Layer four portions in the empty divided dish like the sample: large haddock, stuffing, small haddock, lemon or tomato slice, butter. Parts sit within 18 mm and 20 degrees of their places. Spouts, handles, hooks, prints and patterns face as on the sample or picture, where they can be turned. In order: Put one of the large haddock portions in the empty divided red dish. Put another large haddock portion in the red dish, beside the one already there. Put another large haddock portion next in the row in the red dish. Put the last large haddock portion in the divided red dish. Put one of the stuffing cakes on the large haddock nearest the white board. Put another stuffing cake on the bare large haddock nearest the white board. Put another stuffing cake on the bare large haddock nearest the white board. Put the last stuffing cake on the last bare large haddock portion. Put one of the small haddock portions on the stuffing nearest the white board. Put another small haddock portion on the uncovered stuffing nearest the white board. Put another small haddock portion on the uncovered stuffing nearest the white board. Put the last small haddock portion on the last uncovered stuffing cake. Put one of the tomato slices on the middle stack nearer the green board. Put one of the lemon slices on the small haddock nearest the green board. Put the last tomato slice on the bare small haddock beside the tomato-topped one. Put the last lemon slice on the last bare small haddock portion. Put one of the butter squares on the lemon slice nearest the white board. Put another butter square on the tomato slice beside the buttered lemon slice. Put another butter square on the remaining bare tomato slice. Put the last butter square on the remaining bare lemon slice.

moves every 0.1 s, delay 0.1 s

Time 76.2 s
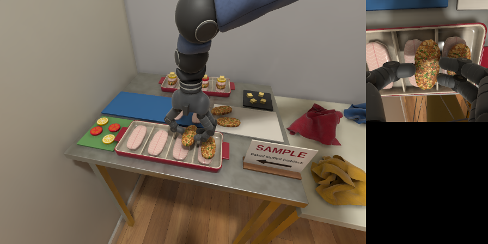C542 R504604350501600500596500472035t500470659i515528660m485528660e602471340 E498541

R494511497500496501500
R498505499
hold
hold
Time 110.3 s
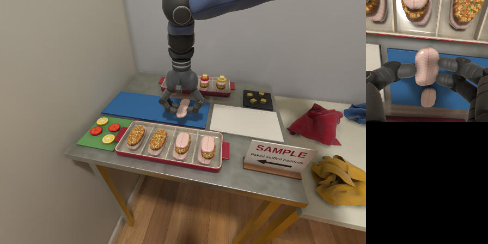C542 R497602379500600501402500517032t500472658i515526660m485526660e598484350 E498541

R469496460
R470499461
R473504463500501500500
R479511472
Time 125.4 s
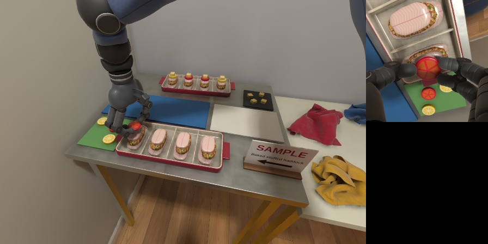C542 R461599356500600502443501418033t500472658i515527660m485528660e562468346 E498541

R537508492499497499500m500498500e534503498
R524514494499498499500e520507503
R511513497499499499500e509508505
R503509499t500502500e502506505
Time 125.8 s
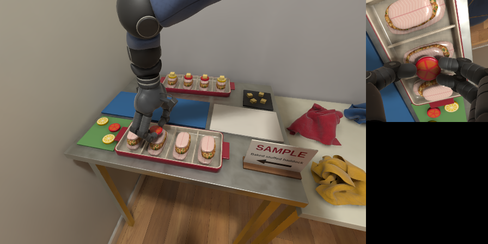C542 R478602353499600501446500416033t500472658i515527660m485527660e577468345 E498541

hold
hold
hold
R499500499t500501499
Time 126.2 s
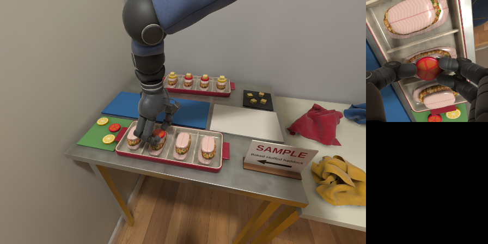C542 R479605353500600500447500415033t500472659i515527660m485527660e578470346 E498541

Rt500500499m500499500
R499500499t500499500i500501500m500501500
Rt500497501i500503500m500503500
R499498499t500496501i500504500m500504500
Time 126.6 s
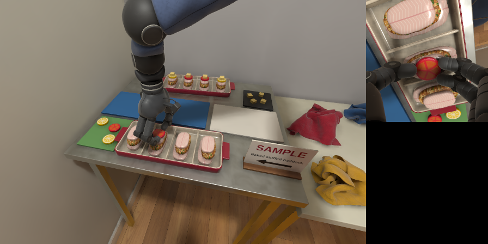C542 R479605353500600500447500415033t500472658i515527660m485527660e577470346 E498541

R499496499t500496500i500504500m500504500
R499492499t500497500
R497488500
R487484504
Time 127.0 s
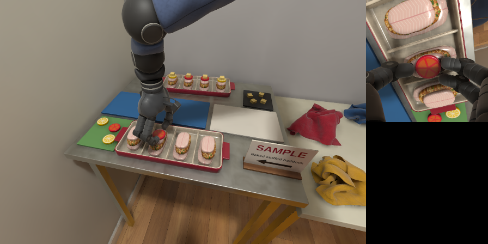C542 R479604353500600500447500415042t500467659i515532660m485532660e578469346 E498541

R475484510
R464490515e469499503
R457498519e460503506
R454503520e457507508
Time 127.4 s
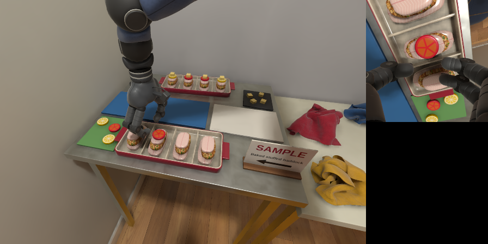C542 R470598357500600500447500415043t500467659i515532660m485532660e570467345 E498541

R454505520e458510509
R455506519e458512509
R455506519e458513507
R455506519e457513505
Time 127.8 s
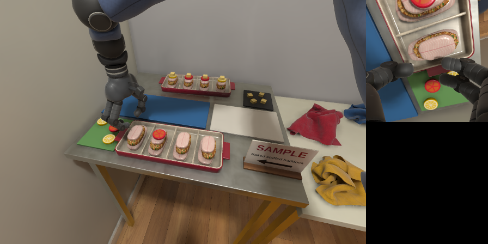C542 R450601366501600499447500415043t500467659i515532660m485532660e551471348 E498541

R455507519e457514504
R454508519e456516503
R456509519e457518502
R462511517e462518501
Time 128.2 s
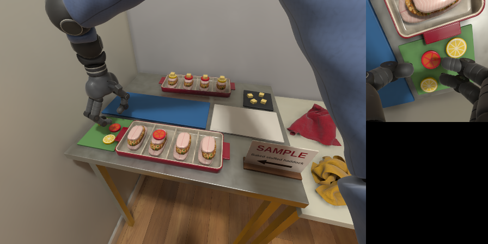C542 R431604375501600499447500415043t500467659i515532660m485532660e532476349 E498541

R469513513e469518502
R480513508e480515503
R491512503
R498507501
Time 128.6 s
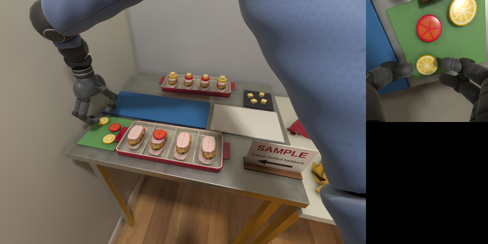C542 R418609381501600499447500415043t500467659i515532660m485532660e518483349 E498541

hold
hold
R500498498
hold
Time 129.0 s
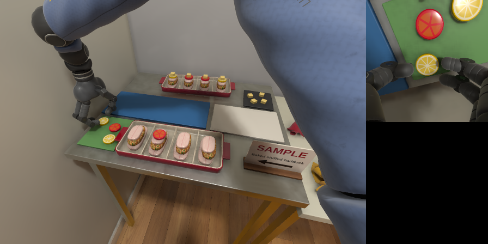C542 R417612381500600500447500415043t500467659i515532660m485532660e517484350 E498541

hold
R498504500
R497508500
R498510499501500499500
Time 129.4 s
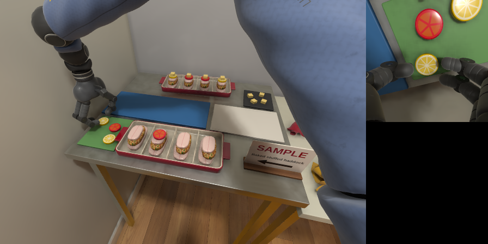C542 R417612381500600500447500415043t500467659i515532660m485532660e517485350 E498541

R499508499503500499500
hold
hold
hold
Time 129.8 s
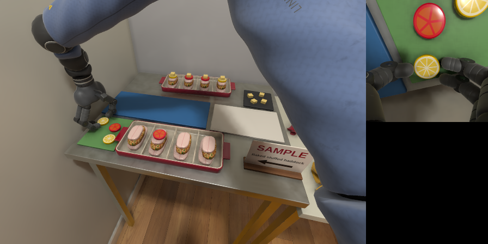C542 R417616381501600503447503415043t500467659i515532660m485532660e515486350 E498541

Rt500507500i500495500m500495500
hold
Ri500495500m500495500
Rt500499500i500499500m500500499
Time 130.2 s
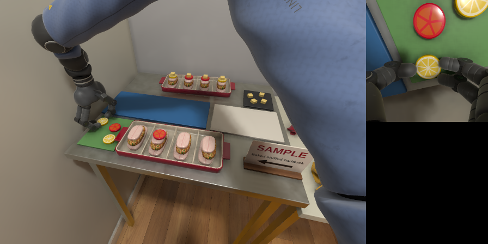C542 R417616381501600503447503415034t500472659i515529660m485528660e515486350 E498541

Rt500499499i500499499m500500499
hold
Rt500502499i500499499m500499500
hold
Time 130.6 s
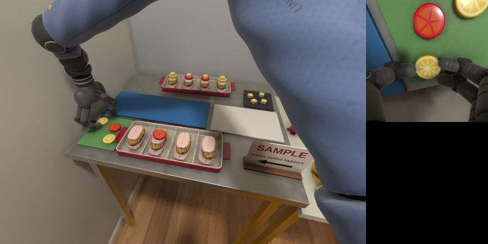C542 R417616381501600503447503415034t500471659i515528660m485528659e515486350 E498541

hold
Rt500500499i500499500
Rt500499500i500499500
Rt500498500i500502500m500502500
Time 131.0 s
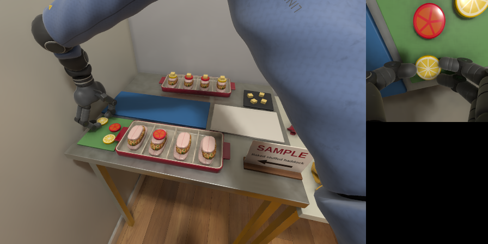C542 R417616381501600503447503415034t500471658i515528660m485527660e515486350 E498541

Rt500497500i500503500m500504500
Rt500496500
hold
hold
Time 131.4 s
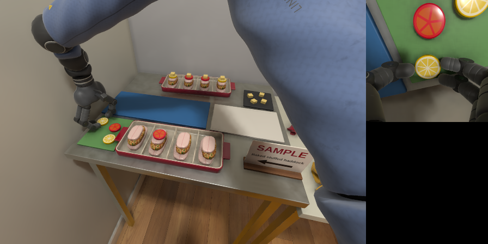C542 R417616381501600503447503415040t500468658i515531660m485531660e515486350 E498541

hold
R500500499
R500501499
R500501499
hold
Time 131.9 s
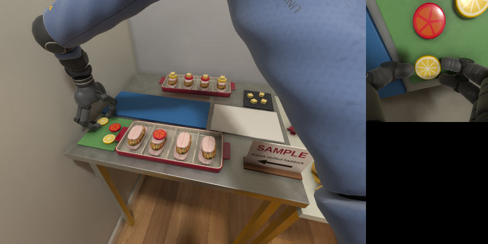C542 R417616381501600503447503415042t500467658i515531660m485531660e515486351 E498541

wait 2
Rt500507500i500495500m500496500
hold
Ri500495500m500496500
Rt500499500i500500499m500501500
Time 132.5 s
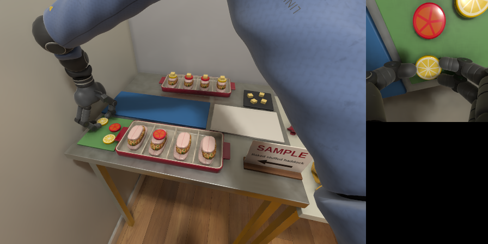C542 R417616381501600503447503415034t500472659i515528660m485528660e515486351 E498541

Rt500500499i500499499m500501500
hold
Ri500498500m500499500
Rt500501500
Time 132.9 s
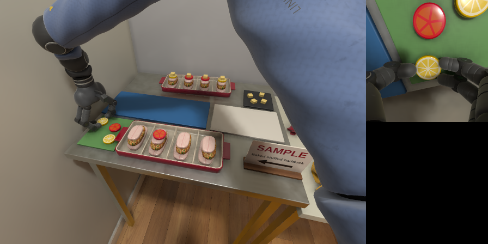C542 R417616381501600503447503415034t500471658i515528660m485529660e515486351 E498541

hold
Rm500499500
hold
R500500499
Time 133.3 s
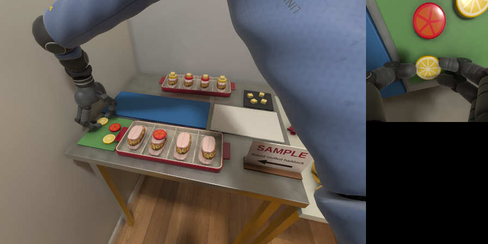C542 R417616381501600503447503415034t500471658i515528660m485527660e515486351 E498541

R500502499t500502499
R500503499
hold
hold
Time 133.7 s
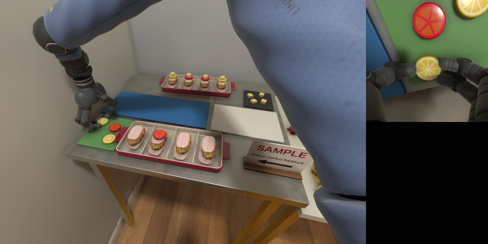C542 R417617381501600503447503415033t500472658i515528660m485527659e515487351 E498541

R500498499
R500494498
R504485496
R510476493e509483493
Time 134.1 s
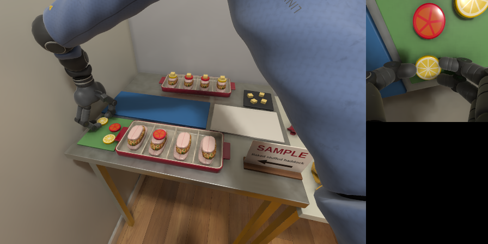C542 R417615381501600503447503415033t500472658i515528660m485527660e515486351 E498541

R522473487500498500500t500501500e522477493
R533475480499495500500e534478496
R540480476499493500500
R542484475499491500500
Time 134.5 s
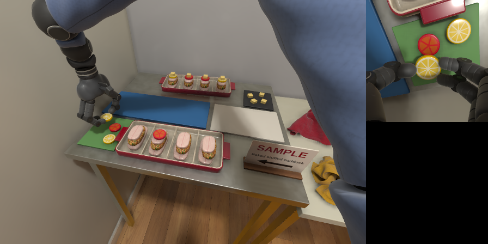C542 R427605375501600503451503413034t500471658i515528660m485527660e525477348 E498541

R542487475498490500500
R542489475498489500500
R542493475498489500500e540487495
R539497476498490499500
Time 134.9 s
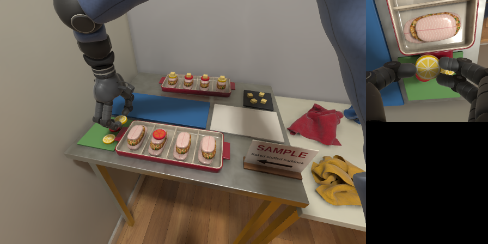C542 R445600365499600502464501407034t500471658i515528660m485527660e544470347 E498541

R530506481498492499500
R519513487499494499500
R509513493
R502508497
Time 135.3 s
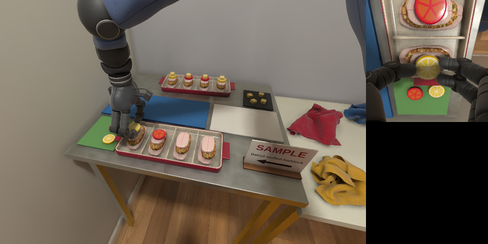C542 R457603358500600501475501403034t500471658i515528660m485527660e556467346 E498541

R500503499
R500501499
hold
hold
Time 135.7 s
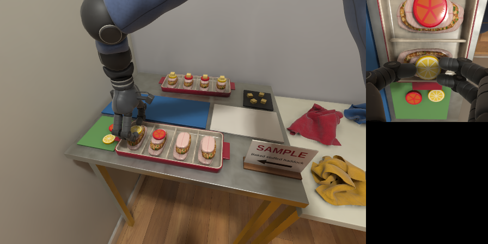C542 R458605358500600500475500403034t500471658i515528660m485527660e556469347 E498541

hold
R498500499t500501500i500499500
Rt500499500i500501500m500501500
R499499499t500498500i500502500m500503500
Rt500496500i500504500m500504500
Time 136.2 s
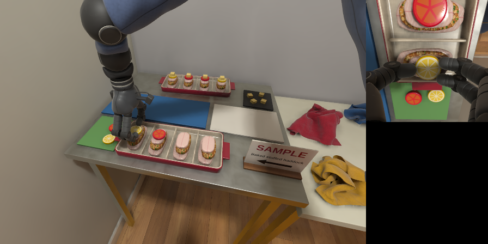C542 R457605358500600500474500403035t500471658i515528660m485528660e556469347 E498541

R499496499t500496500
R499492499m500502500
R498488500
R490486504m500501500e495495496
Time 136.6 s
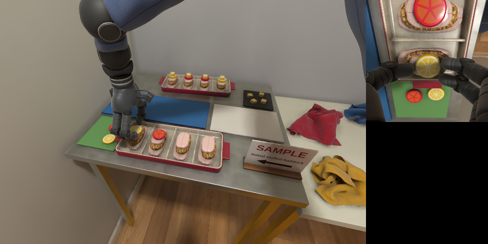C542 R457603358500600500474500403042t500467658i515532660m485531660e556468346 E498541

R479487510500501500500e485497497
R470495515500507500500e475505503
R464504518500514500500e469514509
R464511519500521500500e467521513
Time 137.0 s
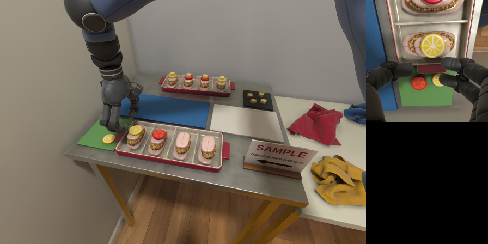C542 R448600363500600500468500405043t500466658i515532660m485532660e550467346 E498541

R465515518501527500500e469526515
R470516515501530500500e474527515
R476517511501529500500e479527514
R485515506501524500500e488523512
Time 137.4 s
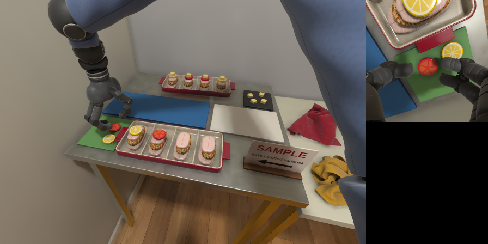C542 R435607370500600499433500426043t500466658i515532660m485532660e537477351 E498541

R493513502501518500500e495518510
R498507501501510501500e500510506
Re501504503
hold
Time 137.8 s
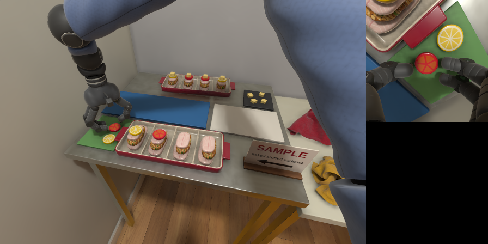C542 R432611372500600500418500442043t500466658i515532660m485532660e533484354 E498541

R500499498500500500500
hold
R499504500
R499508500
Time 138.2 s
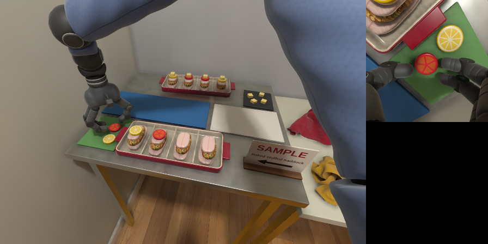C542 R432612372500600500418500442043t500466658i515532660m485532660e534484355 E498541

R500509499501500498500
R500507499502500497500
hold
hold
